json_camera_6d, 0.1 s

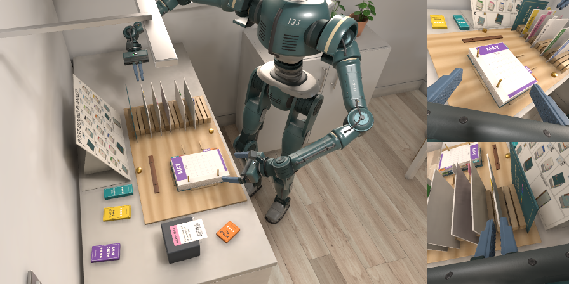R -336 -292 1694, 20 98 -4, -96 19 -20, 9. L 68 92 1374, -80 3 60, 41 -70 59, 110. Base. Camera 1199, 2 -70 -72
{"right": {"position": [-0.336, -0.292, 1.694], "rotation": [0.189, -0.079, -0.979, -0.962, 0.187, -0.201], "gripper": 0.009}, "left": {"position": [0.068, 0.092, 1.374], "rotation": [-0.434, -0.715, -0.547, 0.410, -0.698, 0.587], "gripper": 0.110}, "base": [0.000, 0.000, 0.000]}

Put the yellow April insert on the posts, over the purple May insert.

{"right": {"position": [-0.338, -0.287, 1.710], "rotation": [0.188, -0.111, -0.976, -0.961, 0.183, -0.206], "gripper": 0.010}, "left": {"position": [0.068, 0.093, 1.374], "rotation": [-0.434, -0.715, -0.548, 0.410, -0.698, 0.587], "gripper": 0.110}, "base": [0.000, 0.000, 0.000]}
